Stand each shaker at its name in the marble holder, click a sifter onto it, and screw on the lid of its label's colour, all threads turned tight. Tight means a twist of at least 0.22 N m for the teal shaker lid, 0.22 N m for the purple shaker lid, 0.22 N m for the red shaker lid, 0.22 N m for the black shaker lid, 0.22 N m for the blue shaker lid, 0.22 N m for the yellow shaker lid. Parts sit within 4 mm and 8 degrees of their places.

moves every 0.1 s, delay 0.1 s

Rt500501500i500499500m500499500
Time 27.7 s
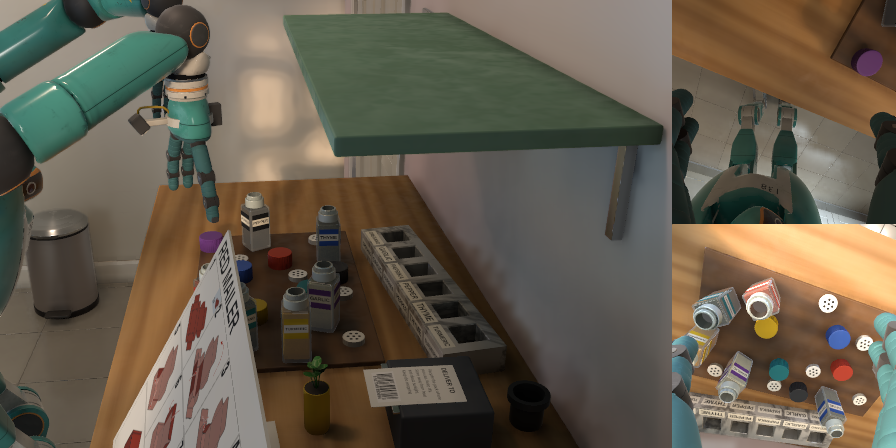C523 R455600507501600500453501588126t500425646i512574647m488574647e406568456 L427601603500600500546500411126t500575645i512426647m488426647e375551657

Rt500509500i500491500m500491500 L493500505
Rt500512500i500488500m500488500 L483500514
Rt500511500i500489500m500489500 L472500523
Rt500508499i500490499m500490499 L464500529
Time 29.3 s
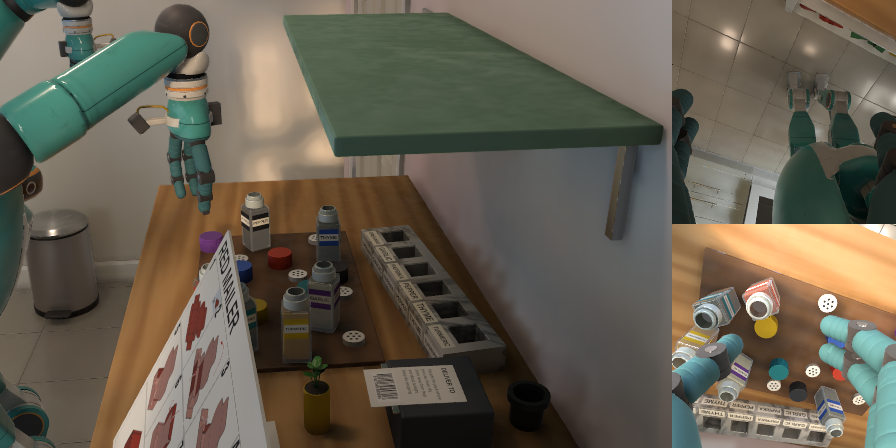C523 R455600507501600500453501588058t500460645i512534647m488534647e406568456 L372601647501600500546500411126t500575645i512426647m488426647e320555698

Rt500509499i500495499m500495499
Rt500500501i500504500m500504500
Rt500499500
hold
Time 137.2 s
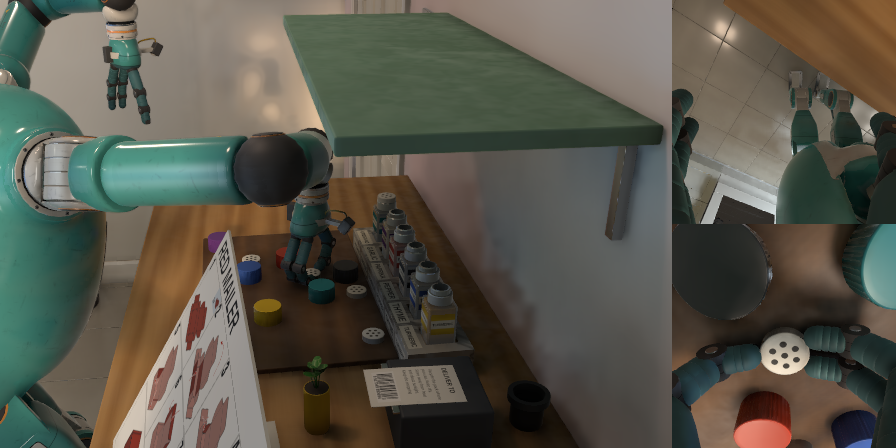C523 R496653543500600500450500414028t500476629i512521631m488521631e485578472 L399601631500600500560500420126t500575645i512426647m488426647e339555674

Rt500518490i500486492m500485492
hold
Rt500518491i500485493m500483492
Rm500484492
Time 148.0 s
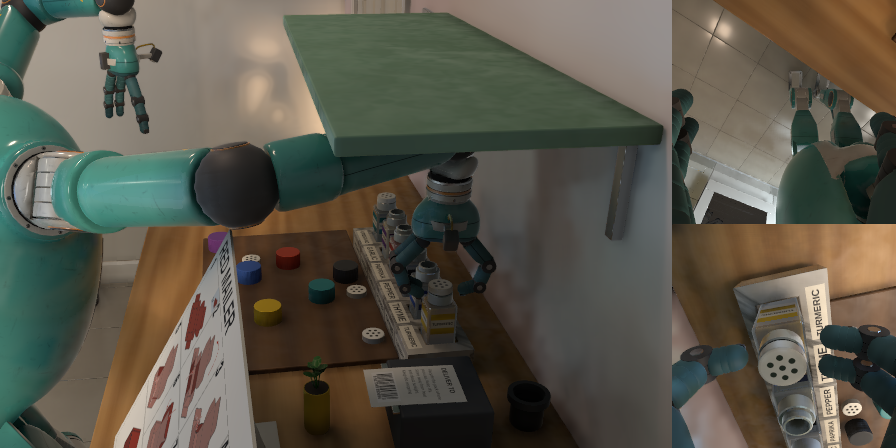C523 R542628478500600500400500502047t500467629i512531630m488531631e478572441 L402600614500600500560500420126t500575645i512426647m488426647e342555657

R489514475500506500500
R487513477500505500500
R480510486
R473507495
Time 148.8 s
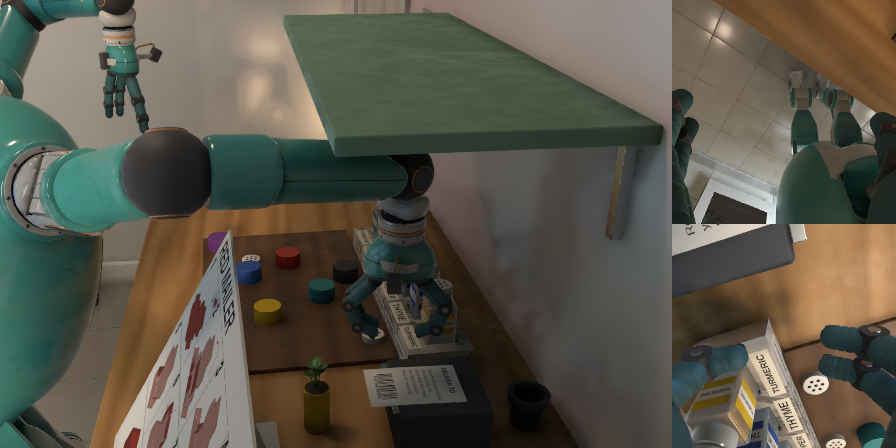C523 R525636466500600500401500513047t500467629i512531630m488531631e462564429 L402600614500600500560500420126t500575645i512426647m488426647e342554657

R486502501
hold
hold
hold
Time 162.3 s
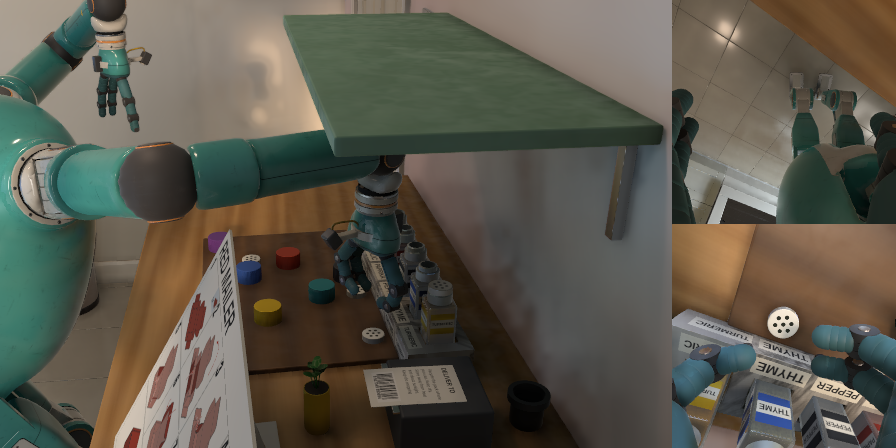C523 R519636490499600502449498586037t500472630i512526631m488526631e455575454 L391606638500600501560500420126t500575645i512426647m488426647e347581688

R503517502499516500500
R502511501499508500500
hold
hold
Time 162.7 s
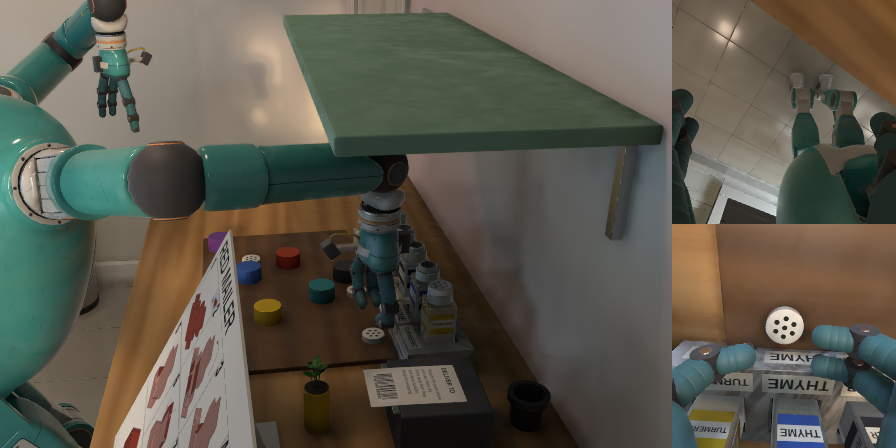C523 R521643491499600500474500597037t500472630i512526631m488526631e457576455 L391607638500600501560500420126t500575645i512426647m488426647e347581688

hold
R498511499501500499500
R497522498
R498525499
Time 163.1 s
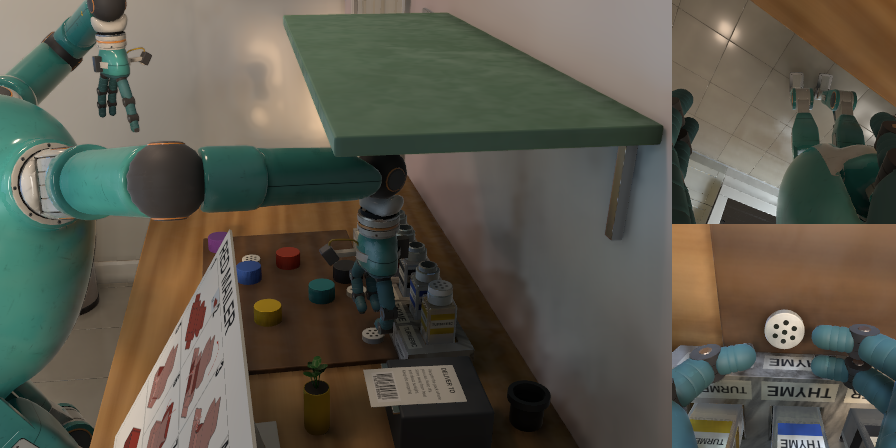C523 R520646491500600500474500597037t500472630i512526631m488526631e457576455 L391607638500600501560500420126t500575645i512426647m488426647e347581688

R500522500
R500513500
R500504500
hold
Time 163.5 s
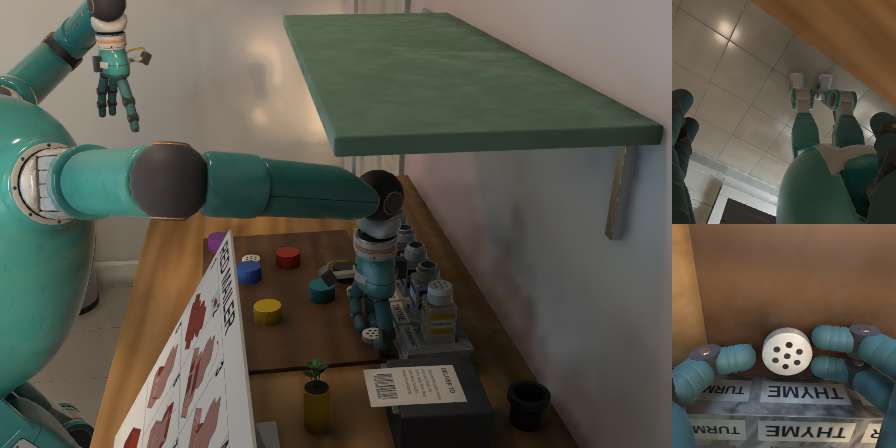C523 R520653491501600501474500597037t500472629i512526631m488526631e457576455 L391607638500600501560500420126t500575645i512426647m488426647e347581688

Rm500501500
Rt500505500i500496500m500496500 L501500500
R500501500500500500500i500495500m500495500
R499499500
Rt500503500i500495500m500495500
R500499500t500497500i500499500m500500501
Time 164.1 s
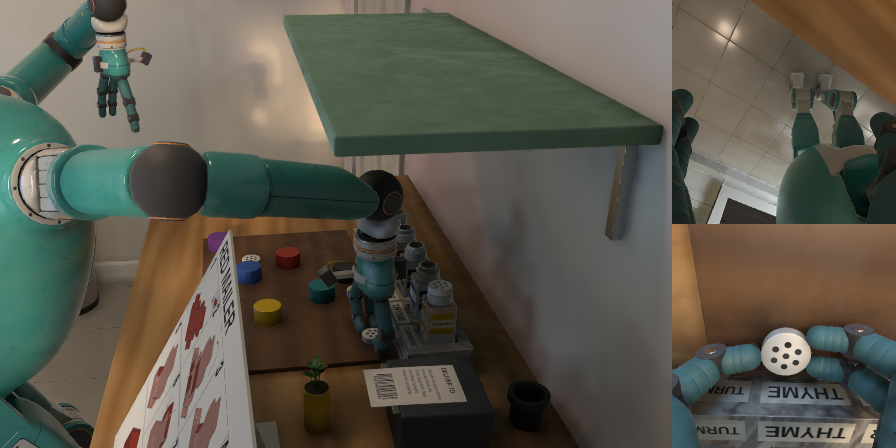C523 R520653491501600500474500597029t500476629i512522630m488522630e457576455 L392607638500600501560500420126t500575645i512426647m488426647e347581688

Rt500505498i500495498m500495498
Rt500513493i500490495m500489494
Rt500519490i500485492m500485492
Rt500516491i500486493
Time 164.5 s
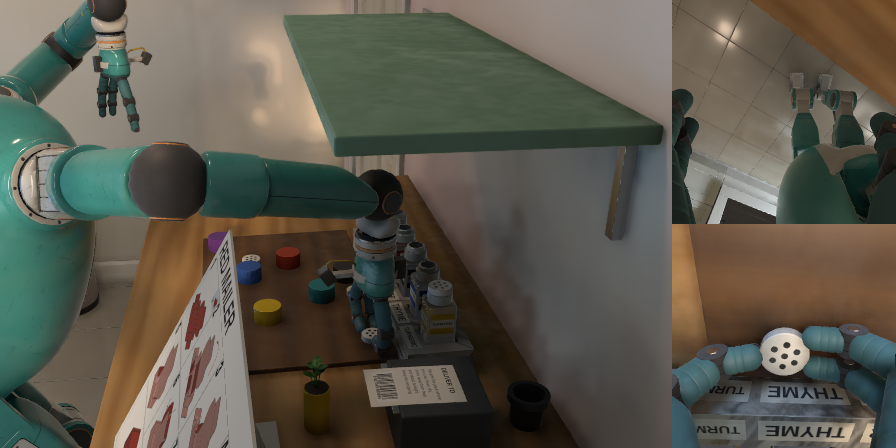C523 R520653491501600501474500597025t500478628i512520630m488520630e457576455 L392607638500600501560500420126t500575645i512426647m488426647e347581688

Rt500517491i500484493m500484493
Rt500515494m500485493
Rt500513495i500485493
R500498499
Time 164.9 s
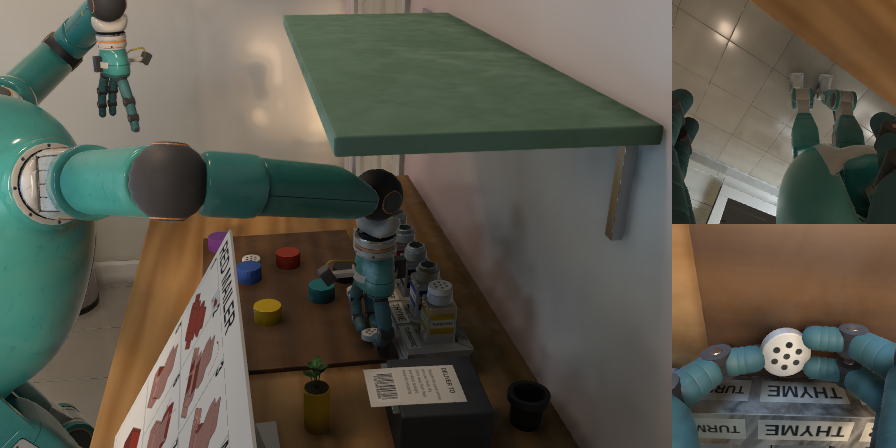C523 R520653491501600501474500597023t500480627i512520631m488520631e457576455 L391607638500600501560500420126t500575645i512426647m488426647e347581688

R500489499500498500500t500512495i500487493m500487493
R499478500500495500500t500511496i500487494m500487494
R497476500500489501500t500510496i500488494m500488494
R496479499499481501500
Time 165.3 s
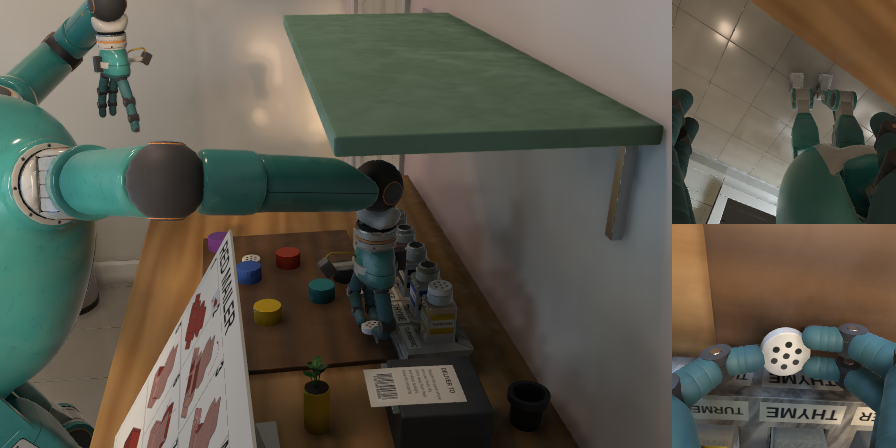C523 R520648491501600501471500596024t500479628i512520631m488520631e456575455 L392607638500600501560500420126t500575645i512426647m488426647e347581688

R495482499498472502500t500510496i500489494
R493483499498466503500t500509497m500489495
R494484500497463502500e500502500
R495486499497462502500e501503500
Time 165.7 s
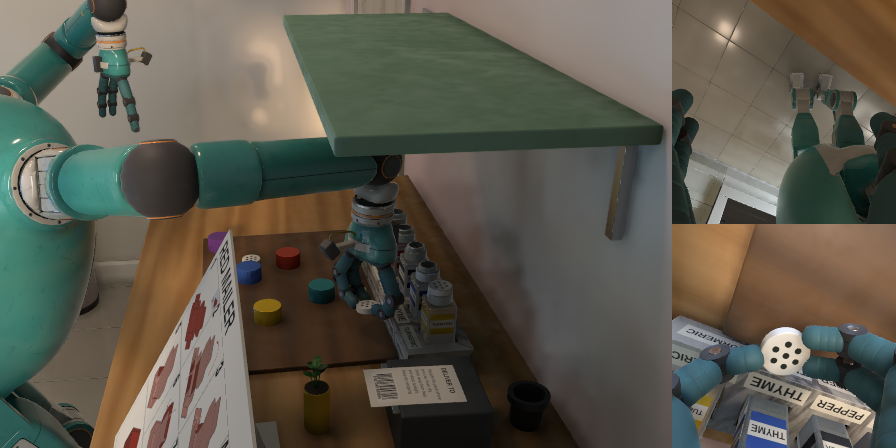C523 R518639490498600498437500577024t500479628i512520631m488520631e455575454 L392607638500600501560500420126t500575645i512426647m488426647e347581688

R496488499497462502500
R497490499497462501500
R499492499496462501500
R501492499496463501500
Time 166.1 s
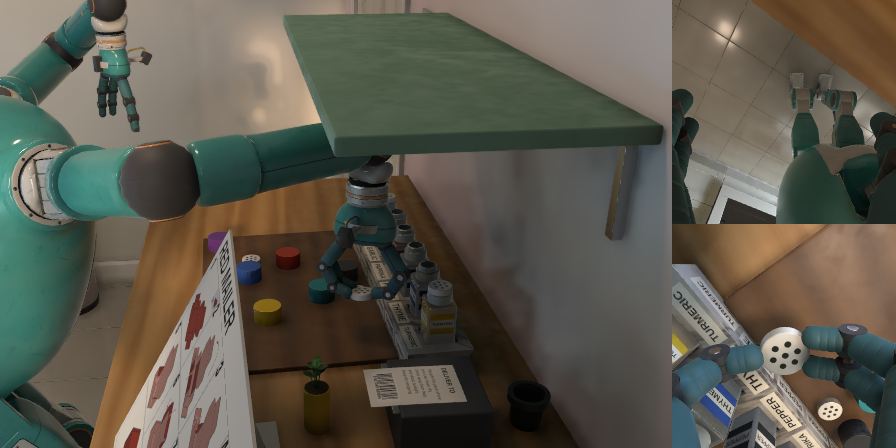C523 R516634490498600491405501530024t500478628i512520631m488520631e455575454 L392607638500600501560500420126t500575645i512426647m488426647e347581688

R502493500496462501500
R502494500497462500500
R504495500497462499500
R505495500497462499500
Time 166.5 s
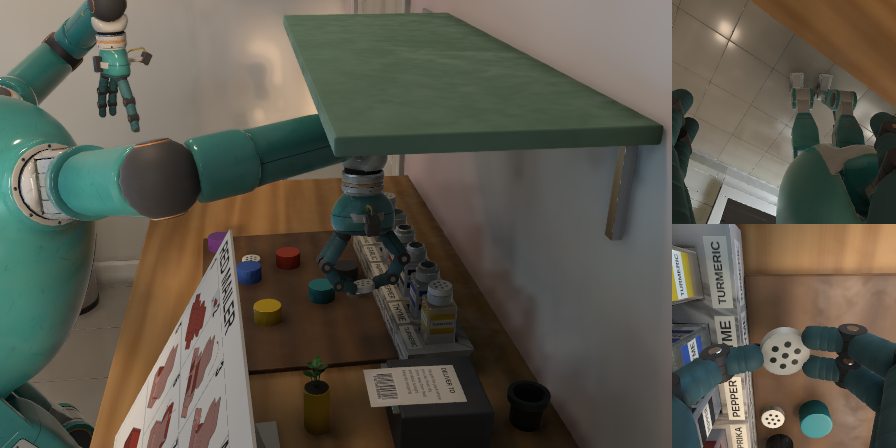C523 R517631490504599486403500474024t500478628i512520631m488520631e454575454 L392607638500600501560500420126t500575645i512426647m488426647e347581688

R506495500497462499500e496503496
R507495500498463498500
R508495501499462497500
R508496500499462497500
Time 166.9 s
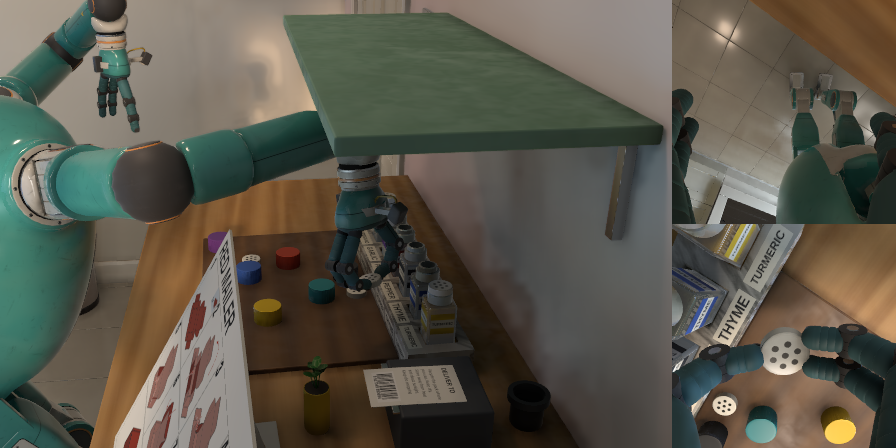C523 R519628490514598486432499426024t500478628i512520631m488520631e453575452 L392607638500600501560500420126t500575645i512426647m488426647e347581688

R509496501499462497500
R511496501500461497500
R512496501500462498500e497504497
R513497501500462498500e499505498
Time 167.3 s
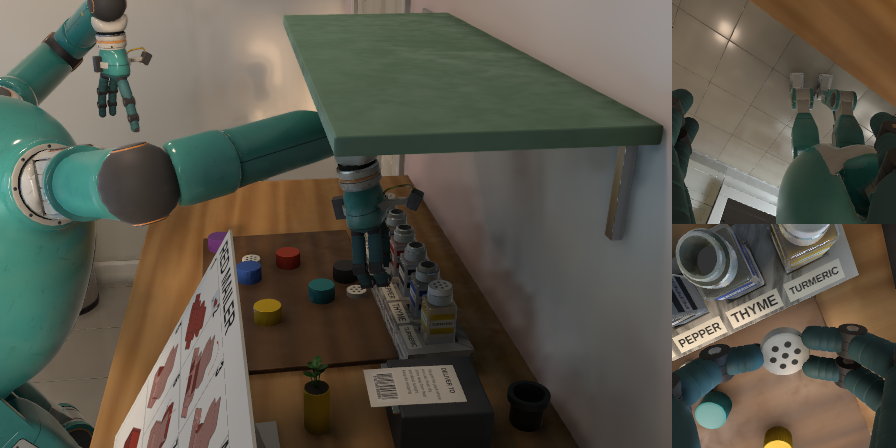C523 R524626490524597495484499401024t500478628i512520631m488520631e449575450 L391607638500600501560500420126t500575645i512426647m488426647e347581688

R514497502501461497500e501503499
R514496502502461497500e503502501
R514496502502462498500
R514498502501463498500
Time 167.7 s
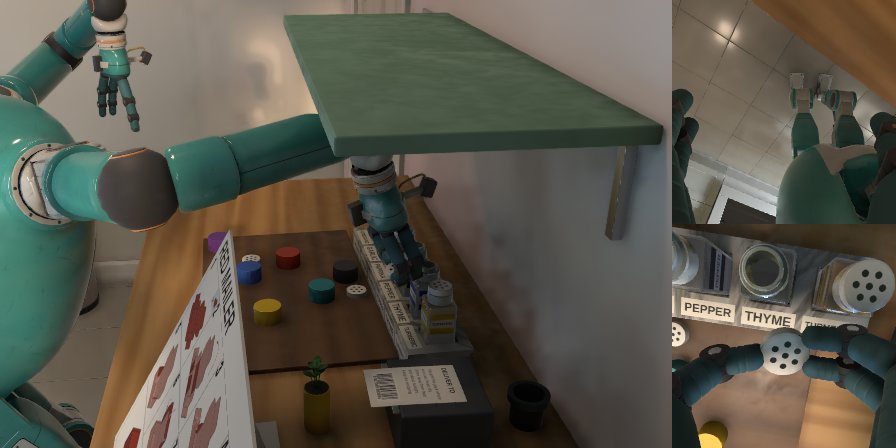C523 R530625491525596511540500408024t500478628i512520631m488520631e450576450 L392606638500600501560500420126t500575645i512426647m488426647e347581688

R512497502501470498500
R509498501501478499500
R505499500501488499500
hold
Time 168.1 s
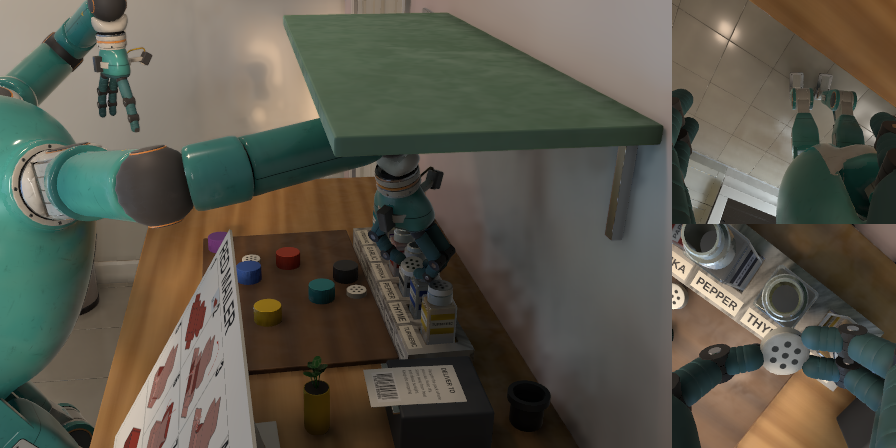C523 R535624492519596522576500435024t500478628i512520631m488520631e454576453 L392607638500600501560500420126t500575645i512426647m488426647e347581688

hold
hold
hold
R506501507500500501500
R512502514
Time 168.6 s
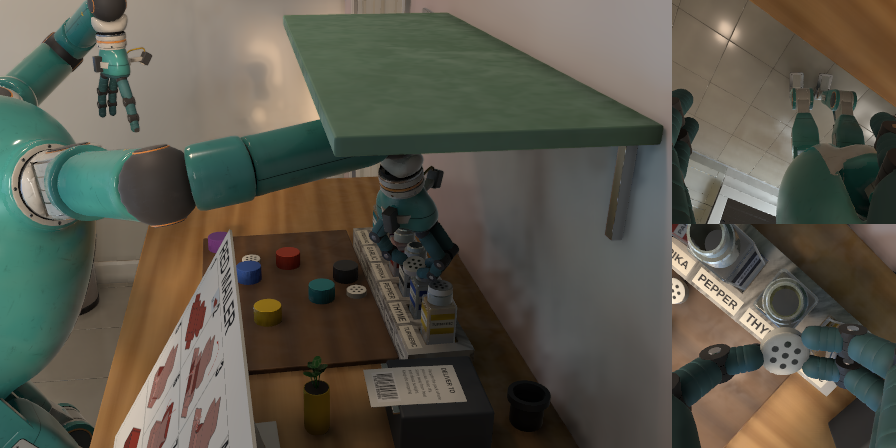C523 R535624492519595523578499438024t500478628i512520631m488520631e454576453 L392607638500600501560500420126t500575645i512426647m488426647e347581688

R513502516
R511502512499500501500
R506502507496500503500
R503502503492500506500
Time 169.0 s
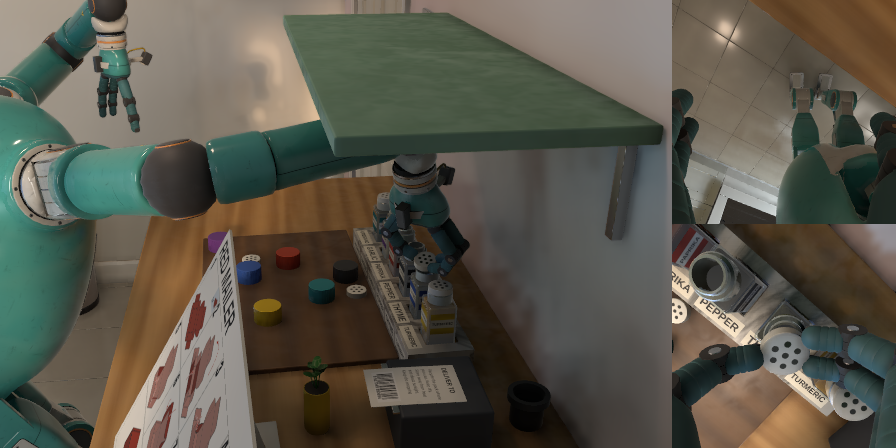C523 R540625498517596523578500438024t500478628i512520631m488520631e461576458 L392607638500600501560500420126t500575645i512426647m488426647e347581688

R502503501488500509500
R501503502487500510500
R501504502489500508500
R501505501491500506500
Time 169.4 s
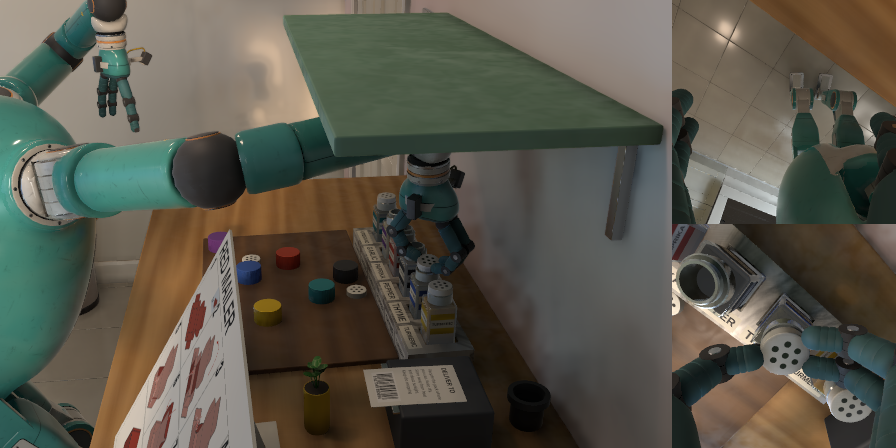C523 R541626498505600508578501438024t500478628i512520631m488520631e469576467 L392607638500600501560500420126t500575645i512426647m488426647e347581688

R500504500495500504500t500509497
hold
hold
R500501500t500507497i500492496m500492496
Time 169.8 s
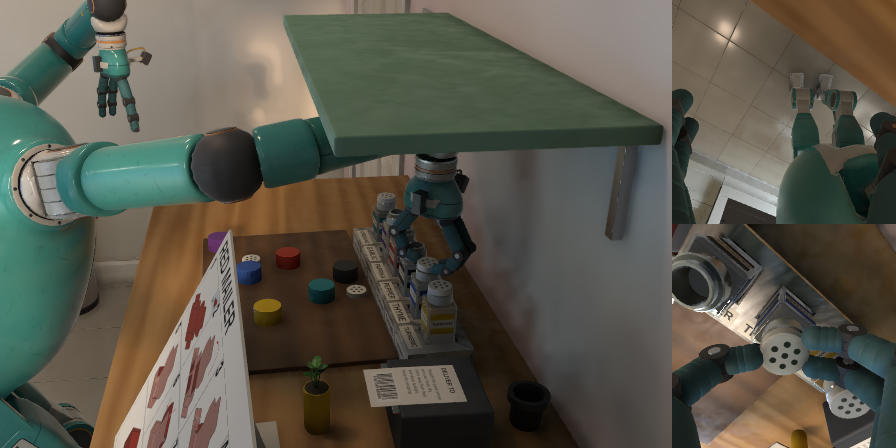C523 R541627498499600500578500437024t500478629i512519630m488520630e472577472 L391607638500600501560500420126t500575645i512426647m488426647e347581688

R500500500500500501500t500503499i500497499m500497499
Rt500499500i500501500m500501500
R500500500500500500500t500498500i500502500m500502500
Rt500497500i500504500m500504500
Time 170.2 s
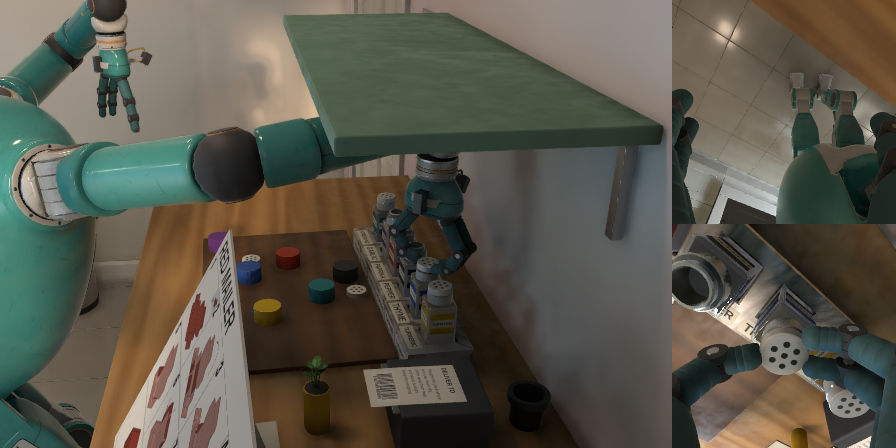C523 R541627499498600499578501437026t500477629i512520630m488520630e473577472 L392607638500600501560500420126t500575645i512426647m488426647e347581688

R500500500499500499500t500496500i500505500m500504500
R499500501495500494500t500496500i500505500m500505500
R497498502491500488500t500498500
R496497502489500485500m500502500
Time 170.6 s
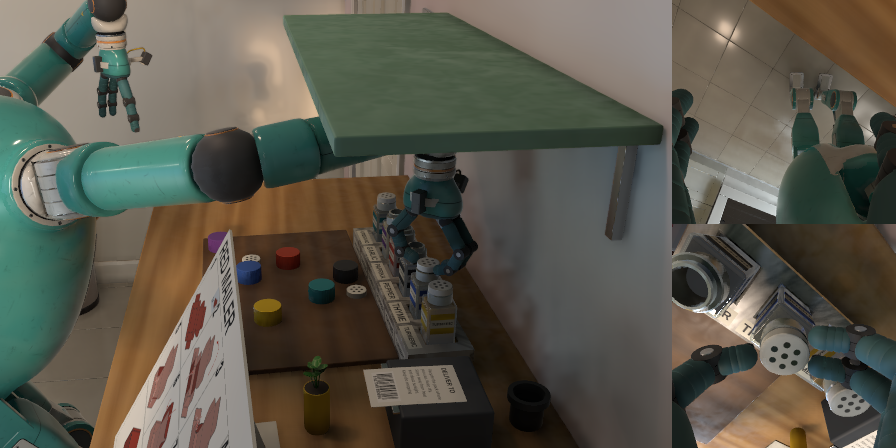C523 R541627499502600496578496437035t500473629i512525630m488525631e472576471 L392607638500600501560500420126t500575645i512426647m488426647e347581688

R496498502490500486500
R493500505494500491500
R490501508
R492504506
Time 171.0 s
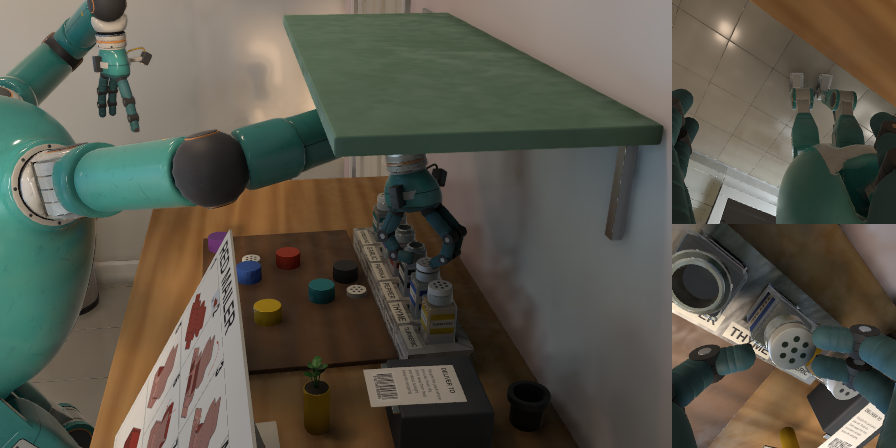C523 R539626500521596483575473440037t500472629i512526630m488527631e467576466 L391607638500600501560500420126t500575645i512426647m488426647e347581688

R496507502
R499511500
R500513500
R500514501m500497501
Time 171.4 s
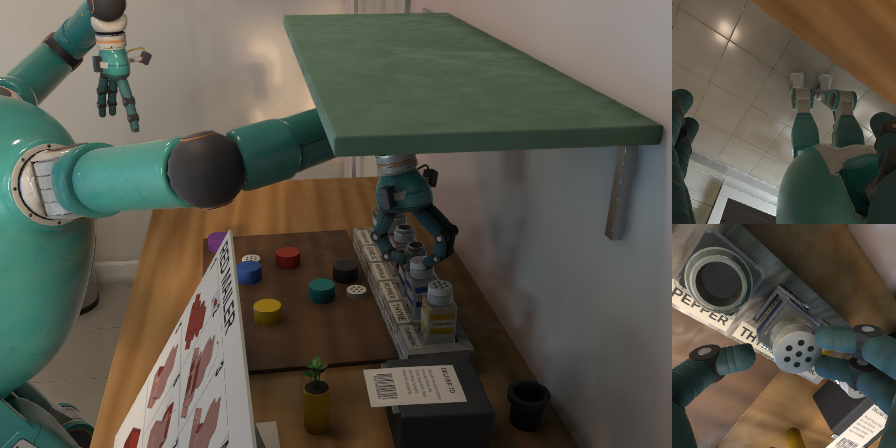C523 R537627501522596482575472440039t500472629i512528630m488529630e467576465 L391607638500600501560500420126t500575645i512426647m488426647e347581688

R500510501500500501500
Ri500498501
R499507500i500499500m500498500
Rt500502500i500497499m500496499
